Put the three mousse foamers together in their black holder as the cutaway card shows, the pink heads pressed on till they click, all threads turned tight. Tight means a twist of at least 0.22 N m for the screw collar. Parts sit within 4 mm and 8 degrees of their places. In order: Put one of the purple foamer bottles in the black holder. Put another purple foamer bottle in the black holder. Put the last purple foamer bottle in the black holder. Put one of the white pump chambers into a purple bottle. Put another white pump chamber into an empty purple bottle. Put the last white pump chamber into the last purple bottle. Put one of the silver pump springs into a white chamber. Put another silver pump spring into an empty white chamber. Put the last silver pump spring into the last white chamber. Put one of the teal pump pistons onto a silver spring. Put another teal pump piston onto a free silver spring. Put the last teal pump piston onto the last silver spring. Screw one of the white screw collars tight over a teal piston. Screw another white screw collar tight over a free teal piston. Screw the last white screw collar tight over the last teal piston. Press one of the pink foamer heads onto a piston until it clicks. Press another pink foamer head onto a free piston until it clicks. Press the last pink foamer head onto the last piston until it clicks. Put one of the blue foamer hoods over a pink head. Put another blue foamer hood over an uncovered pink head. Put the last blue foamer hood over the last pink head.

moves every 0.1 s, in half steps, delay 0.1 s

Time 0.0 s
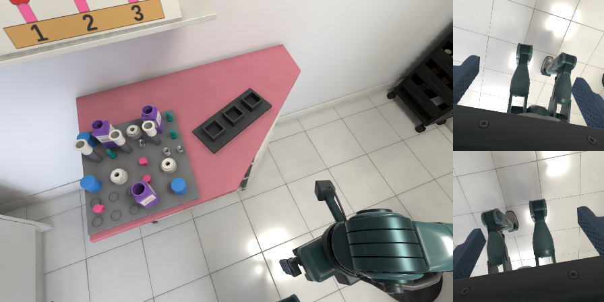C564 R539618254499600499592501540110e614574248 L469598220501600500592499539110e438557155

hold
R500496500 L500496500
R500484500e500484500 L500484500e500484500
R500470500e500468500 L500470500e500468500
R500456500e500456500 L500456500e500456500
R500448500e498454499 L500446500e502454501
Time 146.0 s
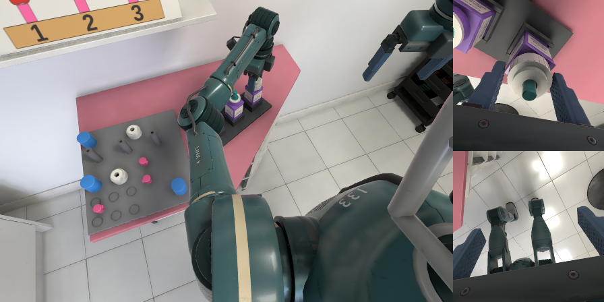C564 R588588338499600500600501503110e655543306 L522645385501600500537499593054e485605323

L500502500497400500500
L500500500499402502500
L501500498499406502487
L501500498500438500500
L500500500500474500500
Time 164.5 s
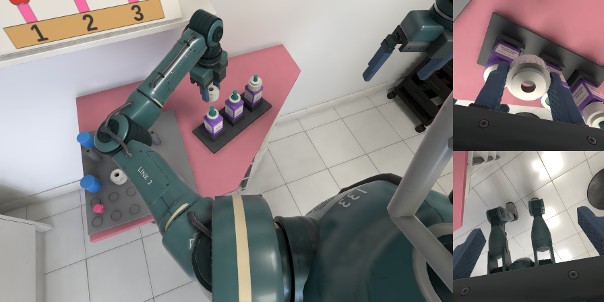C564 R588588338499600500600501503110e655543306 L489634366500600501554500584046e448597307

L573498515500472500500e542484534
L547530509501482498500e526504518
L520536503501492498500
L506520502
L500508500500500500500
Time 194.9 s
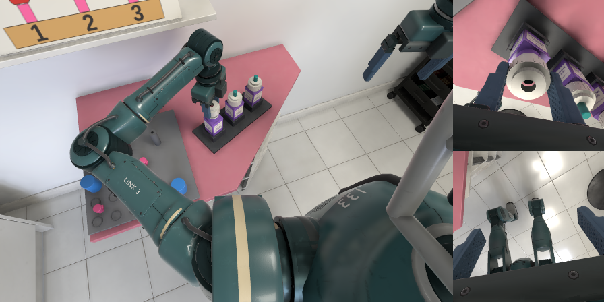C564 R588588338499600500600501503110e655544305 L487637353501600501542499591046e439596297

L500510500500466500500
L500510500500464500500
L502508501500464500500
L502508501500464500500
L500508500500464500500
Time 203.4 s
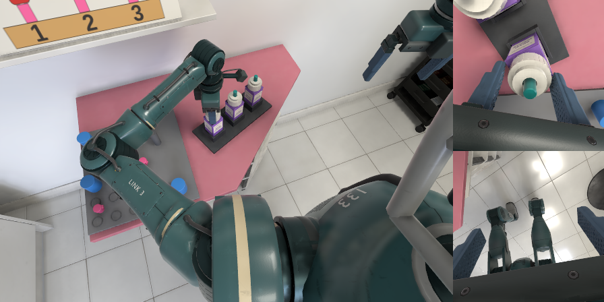C564 R588588338499600500600501503110e655544305 L487644353500600501512501401054e440601297

L501500498498400499500
L500502500500400500500
L500500500500402500500
L500500500500402500500
L500500500500400500500
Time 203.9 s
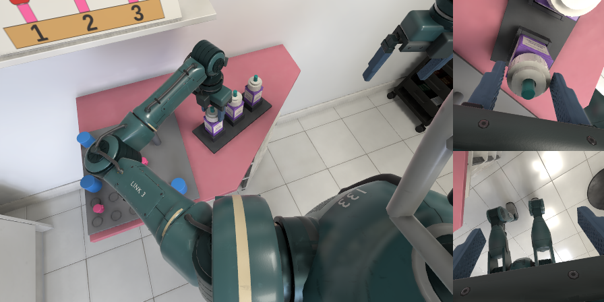C564 R588588338499600500600501503110e655544305 L487644353500600501585501447054e441604297

L500502500497400500500
L500500500498402499500
L500500500500400500500
L500500500500400500500
L503500500498400499500
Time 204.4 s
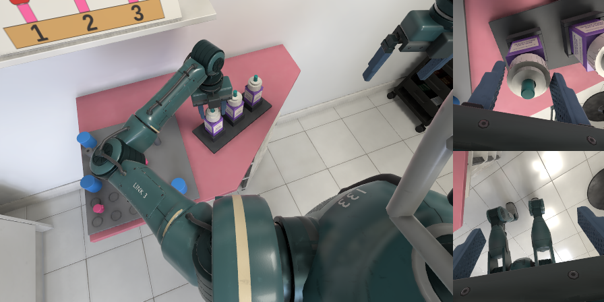C564 R588588338499600500600501503110e655544305 L487644353500600501594500534054e442607297

L500500500500402500500
L500500500499402502500
L500500500499402502500
L500500500500400500500
L500502500500400500500
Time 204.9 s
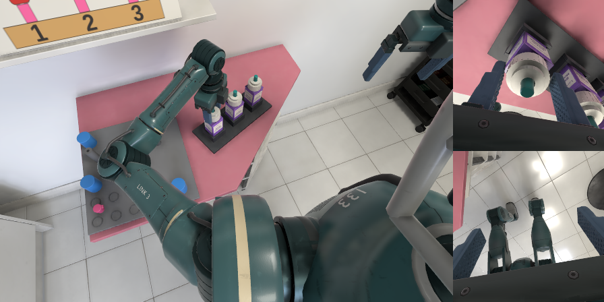C564 R588588338499600500600501503110e655544305 L487643353499600500533500594054e444610297

L500500500498400499500
L500500500498400499500
L500500500500410500487
L501500498500446500500
L500500500499480502500
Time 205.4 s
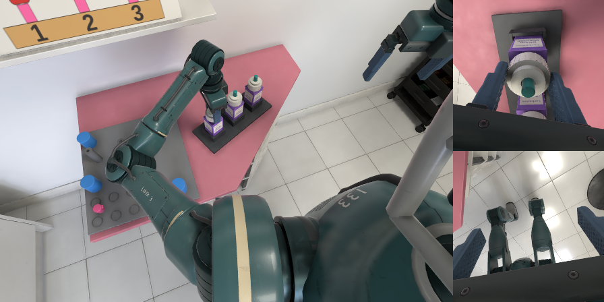C564 R588588338499600500600501503110e655544305 L487644353500600501452500588047e446614297

hold
L500502500
L500504500500500500492
hold
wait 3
L500506500500510500500
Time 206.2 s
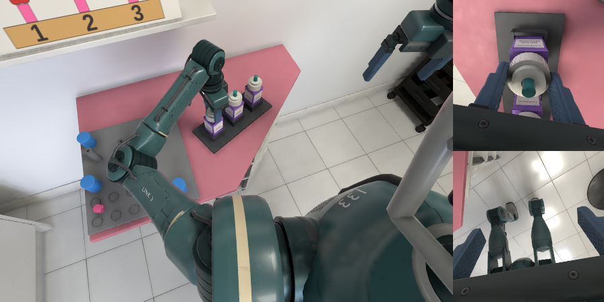C564 R588588338499600500600501503110e655544305 L487644353500600500448500586046e446615297

L500504500500544500500
L500504500501578498500
L499504502501596498500
L500504500500600500500
L499504502502600501500
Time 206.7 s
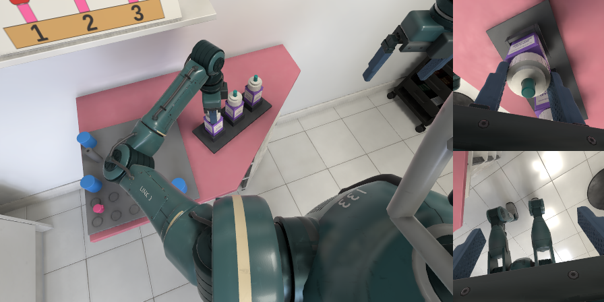C564 R588588338499600500600501503110e655544305 L487644353500600500510500600046e445613297

L499502502503600500500
L499504502501600498500
L502504501501600498500
L502502501501600498500
L502504501501600498500
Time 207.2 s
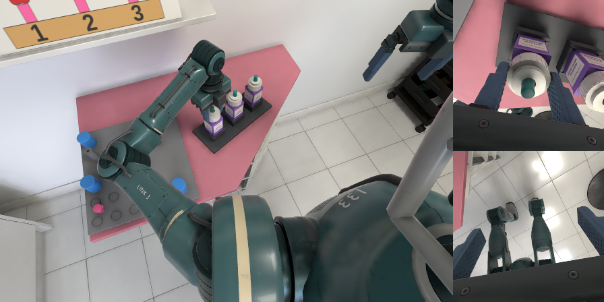C564 R588588338499600500600501503110e655544305 L487644353500600500578500563046e444610297

L500504503501598498500
L500504503501598498500
L500504500501598498500
L500502500501600498500
L500502500501600498500
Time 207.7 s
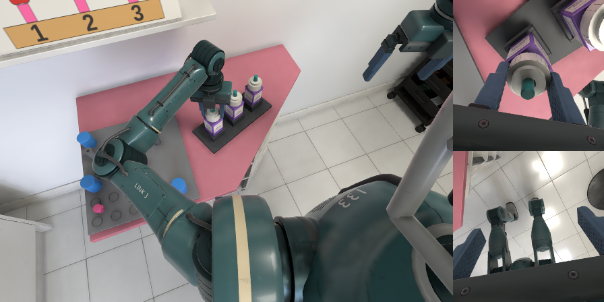C564 R588588338499600500600501503110e655544305 L487644353500600500598501480046e443608297

L502504501501598498500
L502504501500598500500
L502504501500598500500
L500504500500600500500
L500502500501598498500
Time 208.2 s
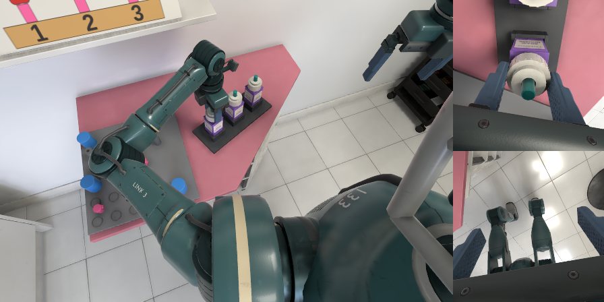C564 R588588338499600500600501503110e655544305 L487644353500600500546501411046e442606297

L500502500500598500500
L500504500500600500500
L500504500500598500500
L500502500501598498500
L500502500500598500500
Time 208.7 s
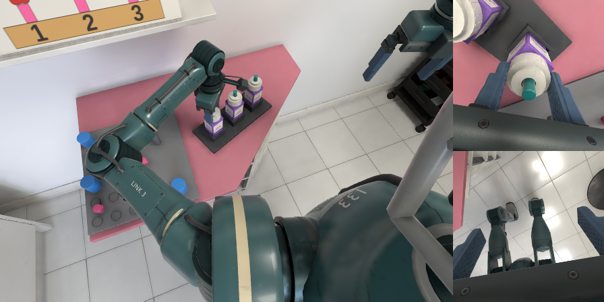C564 R588588338499600500600501503110e655544305 L487644353500600500461500408046e441604297

L500504500502598501500
L500504500502598501500
L500502500501598498500
L500502500500598500500
L500502500500600500500
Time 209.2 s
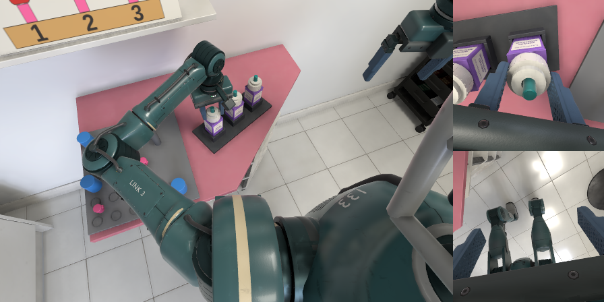C564 R588588338499600500600501503110e655544305 L487644353500600501404500472046e441602297

L500504500500600500500
L500504500501594498510
L500502500500562500508
L500502500500526500500
L502498501
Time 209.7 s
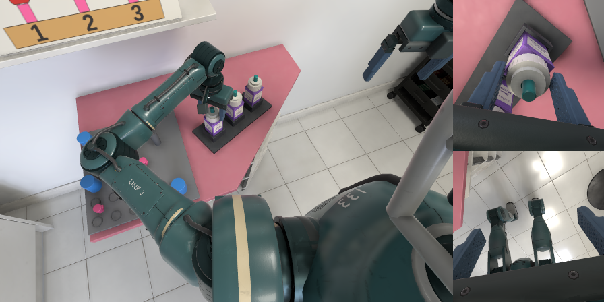C564 R588588338499600500600501503110e655544305 L487645353499600500410499543054e440601297

L500496500500496500500
L500496500500464500500
L500498500500426500500
L500500500500406500500
L500500500500402500500
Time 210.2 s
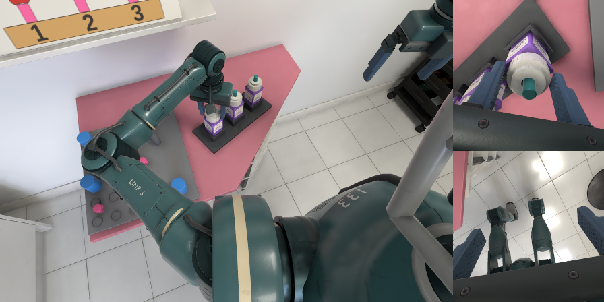C564 R588588338499600500600501503110e655544305 L487644353499600501401499510054e440602297

L500500500500402500500
L500500500500402500500
L500500500500402500500
L500500500500402500500
L500500500500402500500
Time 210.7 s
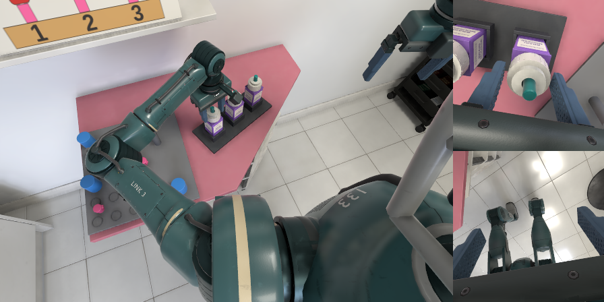C564 R588588338499600500600501503110e655544305 L487644353500600501429500430054e441604297

L500502500498402499500
L500500500498402499500
L500500500500402500500
L500500500499402502500
L501502498497402500500
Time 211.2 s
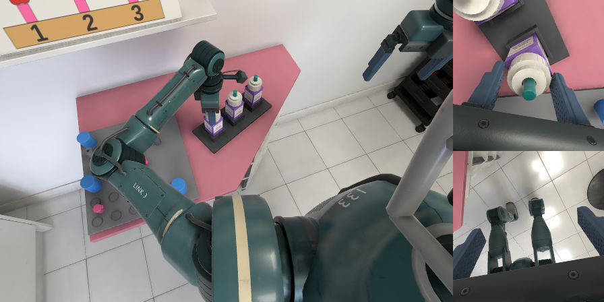C564 R588588338499600500600501503110e655544305 L487644353500600501517501402054e442608297

L500500500500402500500
L500500500500402500500
L500500500500402500500
L502500501498402499500
L500500500500402500500
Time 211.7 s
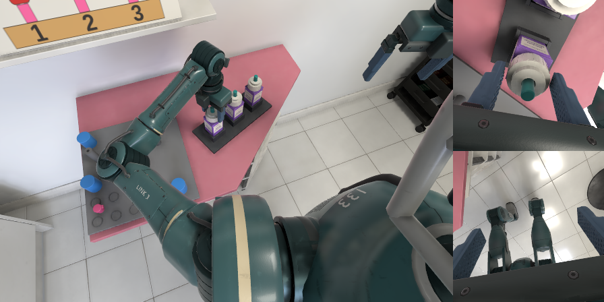C564 R588588338499600500600501503110e655544305 L487644353500600501583501444054e444610297

L500500500499402502500
L500500500499402502500
L500502500498402499500
L500500500500402500500
L500500500500402500500
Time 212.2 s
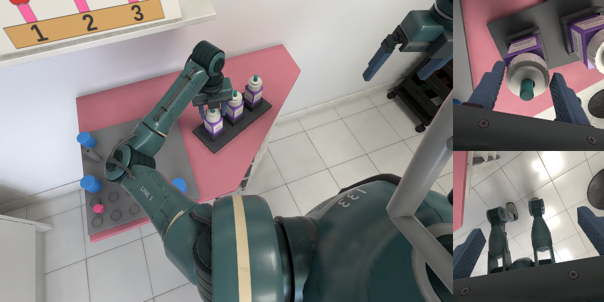C564 R588588338499600500600501503110e655544305 L487644353500600501596500528054e446614297

L501500498500402500500
L501500498498402499500
L500500500497402500500
L502500501499402502500
L500502500500416500481
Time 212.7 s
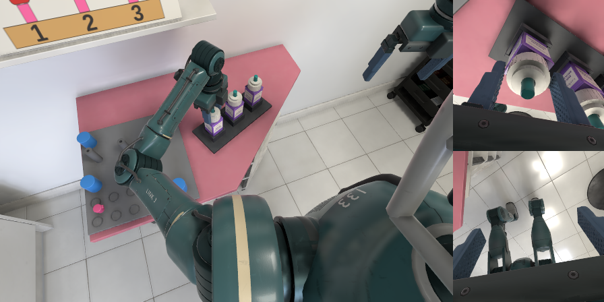C564 R588588338499600500600501503110e655544305 L487644353500600500539500592054e449618297

L500500500500454500500
L500500500500486500500
hold
L500502500
hold
L500504500
hold
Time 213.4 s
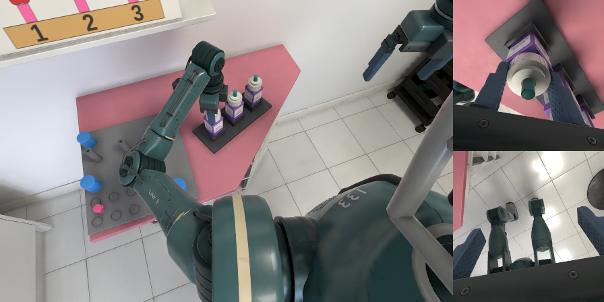C564 R588588338499600500600501503110e655544305 L487644353500600501511499599046e450621297

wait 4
L500504500500512500500
L500504500500544500500
L500504500500574500500
L500504500500588500500
L500504500500588500500
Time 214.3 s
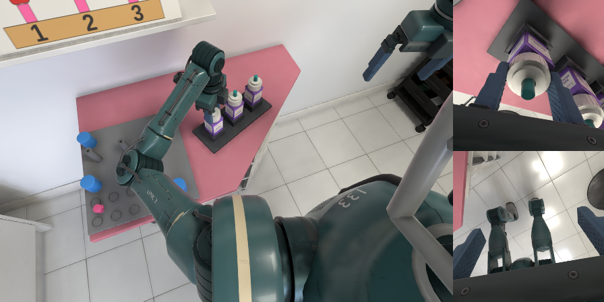C564 R588588338499600500600501503110e655544305 L487644353500600500545500589046e449619297

L499504502501588498500
L499504502501588498500
L502502501503588500500
L502502501503580500500
L502504501501558498500
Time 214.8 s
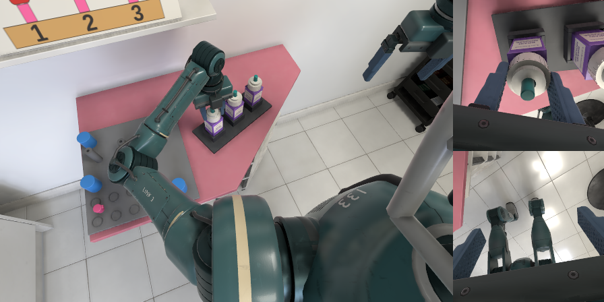C564 R588588338499600500600501503110e655544305 L487644353499600500595501532046e447616297

L502504501501538498500
L502504501501530498500
L502502501501528498500
L502502501500528500500
L502504501500528500500
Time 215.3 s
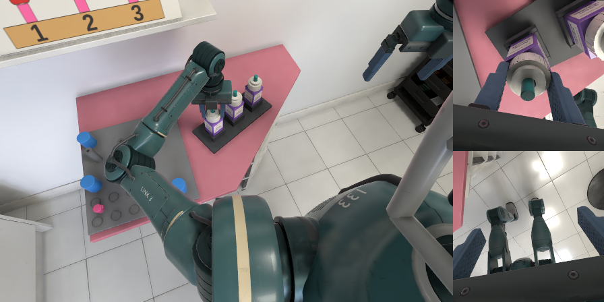C564 R588588338499600500600501503110e655544305 L487644353499600501600501497046e446614297

L502502501501528498500
L500502500500528497500
L502504501500528497500
L502504501500528500500
L502504501500528500500
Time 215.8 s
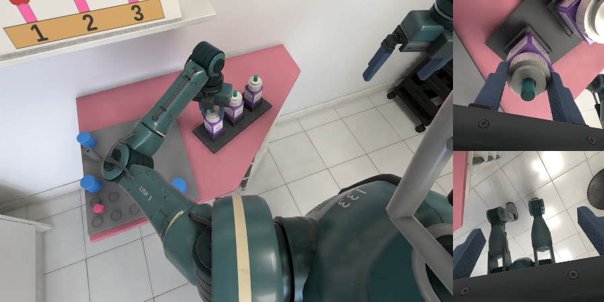C564 R588588338499600500600501503110e655544305 L487644353499600501596501473046e445613297

L502502501500528497500
L502502501500530497500
L500500500500494500500
hold
hold
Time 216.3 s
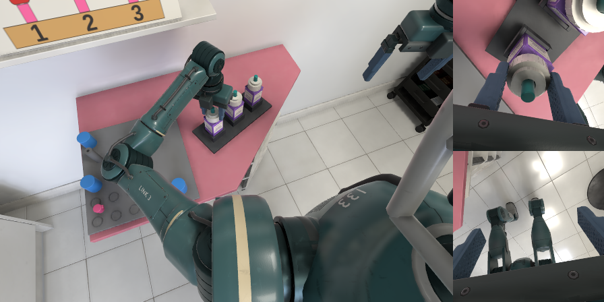C564 R588588338499600500600501503110e655544305 L487644353500600501594500465046e445612297

hold
hold
L499500502499500502511
hold
hold
hold
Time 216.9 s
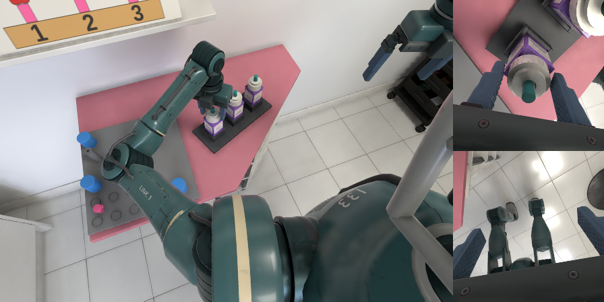C564 R588588338499600500600501503110e655544305 L487644353500600500594500466057e445613297

L500494497
L493474489502494501500e484472498
L482456478502488501481e467454487
L470462461500478500500e452446467
L463484447498468499500e446450449
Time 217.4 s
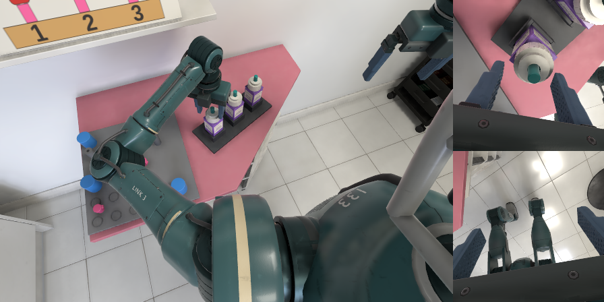C564 R588588338499600500600501503110e655544305 L485638350499600501596501472052e442608296

L457498442498462499500e446458436
L451504446500460500500
L446508452500460500500
L441512458498462499500
L438514466498462499500
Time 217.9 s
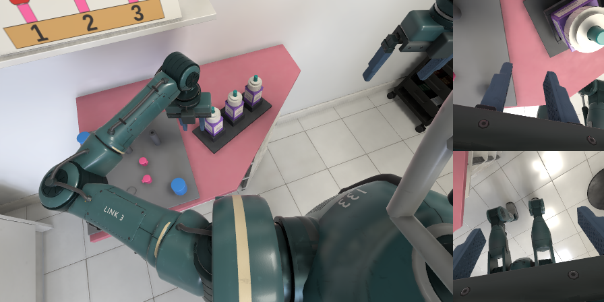C564 R588588338499600500600501503110e655544305 L473639336499600501600501505038e429598280

L434516470500462500500
L433520475500462500500
L432522479500462500500
L431522481500462500500
L431520481500462500500
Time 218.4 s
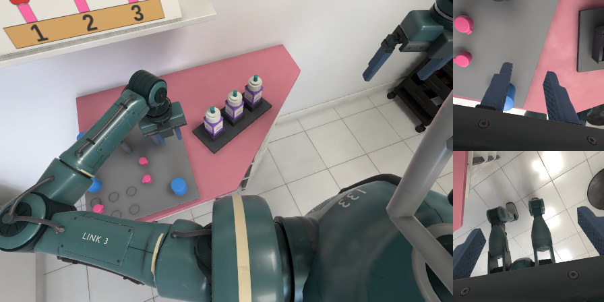C564 R588588338499600500600501503110e655544305 L456643329499600500592501539038e423592264

L433522482500462500500
L431522484500462500500
L431524484500462500500
L433524485500462500500
L440530485500466500500
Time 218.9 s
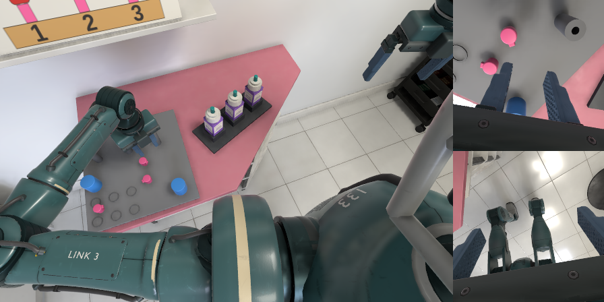C564 R588588338499600500600501503110e655544305 L438649325499600500574500568038e421585254

L452536487499472502500
L472528493
L491516498500496500500
L500506500
L500502500500500500500
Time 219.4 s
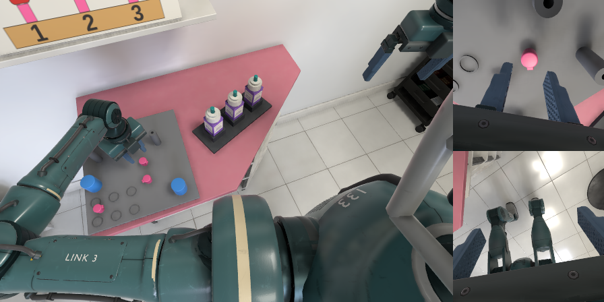C564 R588588338499600500600501503110e655544305 L430655323500600500562500578038e421583251

L500500500
hold
L502506501
L499528502
L499554502
L499566502
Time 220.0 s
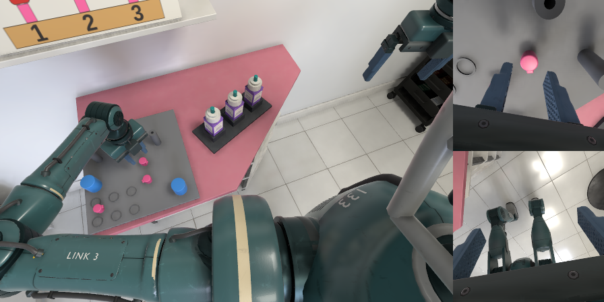C564 R588588338499600500600501503110e655544305 L430661323499600500562501578038e421585252

L499560502
L499540502
L500520500
hold
hold
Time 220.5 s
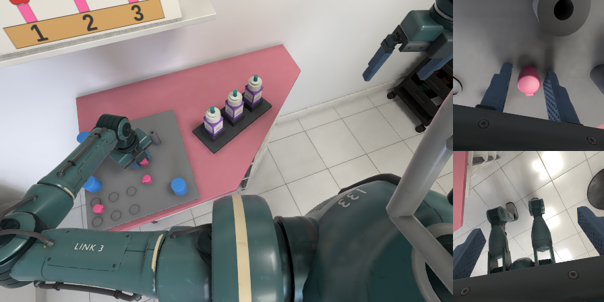C564 R588588338499600500600501503110e655544305 L430670323500600500562500578038e422588255

L500500500500500500476
hold
hold
hold
hold
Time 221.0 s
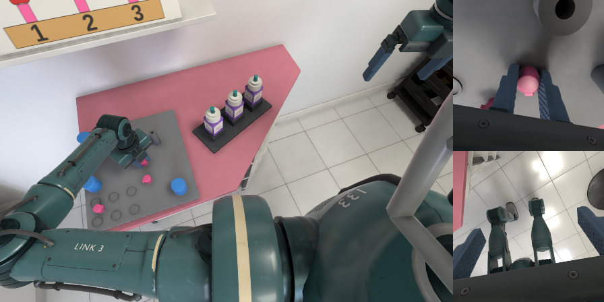C564 R588588338499600500600501503110e655544305 L430670323500600500562500578023e422588255

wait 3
L509480507
L523462516
L546450532
L565448544
L575448550
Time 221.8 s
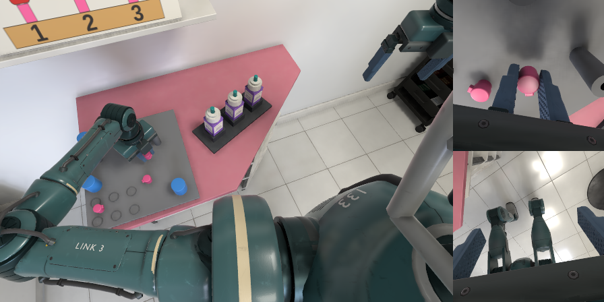C564 R588588338499600500600501503110e655544305 L436662328500600500562500578023e422589256

L578448552
L580448554
L580448554
L580448554e529520579
L578448552e535516581
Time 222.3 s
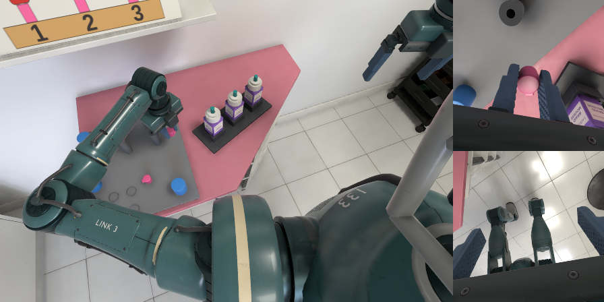C564 R588588338499600500600501503110e655544305 L456649341499600500562500579023e426598272

L580448551500502500500e542514585
L581450552e548510584
L580450554e552498585
L580450554e552476582
L581452552502500501500e550454576
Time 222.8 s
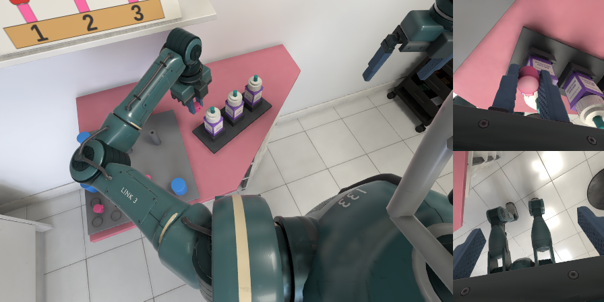C564 R588588338499600500600501503110e655544305 L477636355500600500562500579023e437601293

L580454554e552444570
L582460555e562456567
L583468556e568464562
L588478557e576466558
L589484558502500501500e584472555
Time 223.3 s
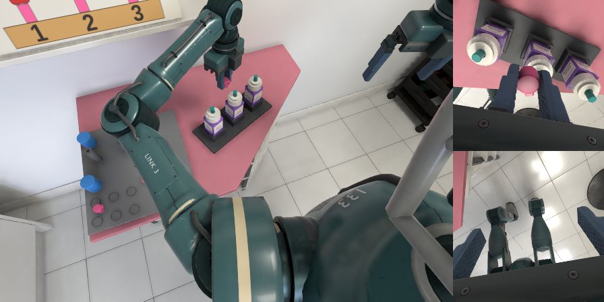C564 R588588338499600500600501503110e655544305 L499626370500600500562500579023e452589312

L589492558e591480550
L585502557e594490542
L573510550e585492532
L557520538503500500500
L531520522
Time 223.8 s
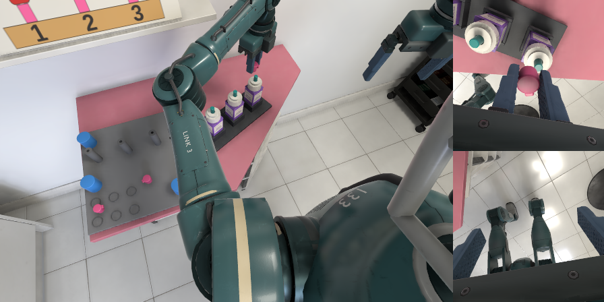C564 R588588338499600500600501503110e655544305 L520626384499600500562501579023e476584324

L509516507
hold
hold
L500500500
hold
hold
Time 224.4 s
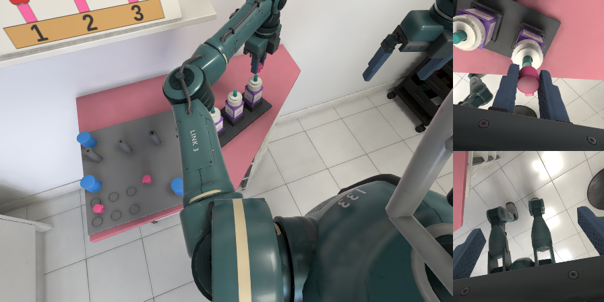C564 R588588338499600500600501503110e655544305 L522628385499600501562500579023e481585325

L498504499
L498508496501500498500
L500512497
L500512500
L500512500
L500510500
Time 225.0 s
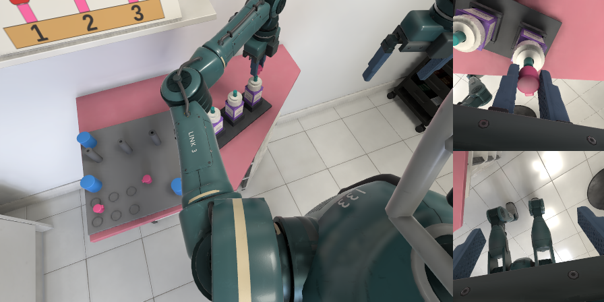C564 R588588338499600500600501503110e655544305 L522630385500600501562499579023e479587325

L500510500
L500510500
L500510500
L500510500
L500512500
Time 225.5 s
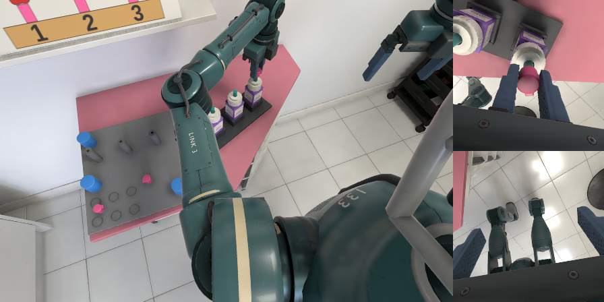C564 R588588338499600500600501503110e655544305 L522633385500600501562499579023e479588325

L500512500
L500510500
L500512500
L500514500
L500516500
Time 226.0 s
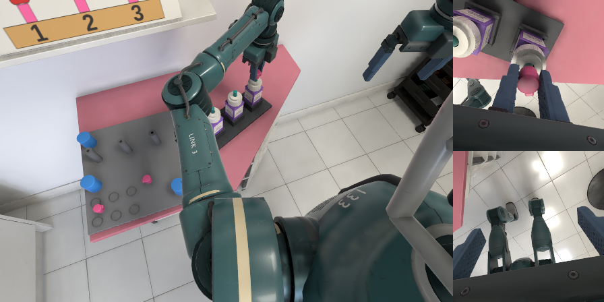C564 R588588338499600500600501503110e655544305 L522635385500600502562499579023e479589325

L500518500
L500522500
hold
L498514499
hold
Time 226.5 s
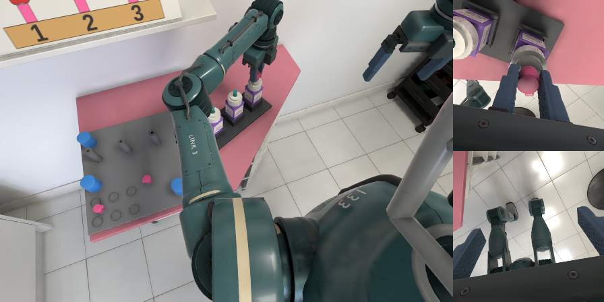C564 R588588338499600500600501503110e655544305 L522637385500600502562498579023e479590324

hold
L499510502500500500510
L499506502500500500512
hold
hold
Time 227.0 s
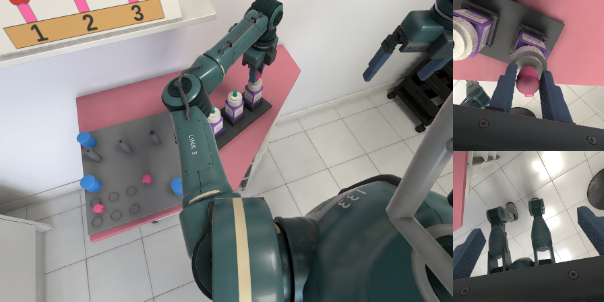C564 R588588338499600500600501503110e655544305 L522638385500600502562498578035e479591324

hold
L498494499
L495468496500496500500
L490438490500492500503
L467432471500486500500
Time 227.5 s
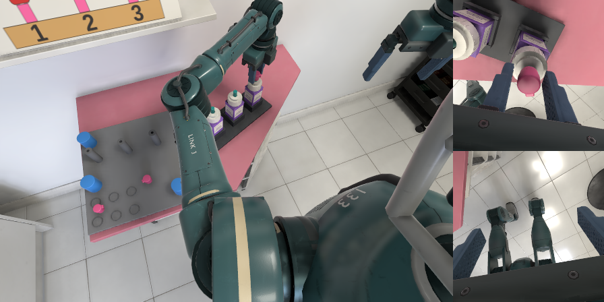C564 R588588338499600500600501503110e655544305 L522635385500600502561498579035e478590324

L443450449500480500500e424484473
L424474434498476499500e404496459
L419494428497474500500e405504452
L419508425497474500500
L419512428498476499500
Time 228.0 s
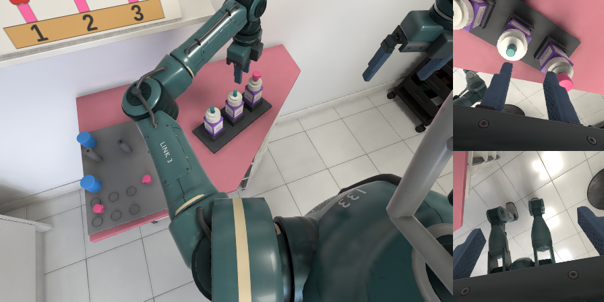C564 R588588338499600500600501503110e655544305 L507625372500600502546498589038e460587317

L418518427498476499500
L416524425497476500500
L419530428497476500500
L421534429498476499500
L421536429498474499500
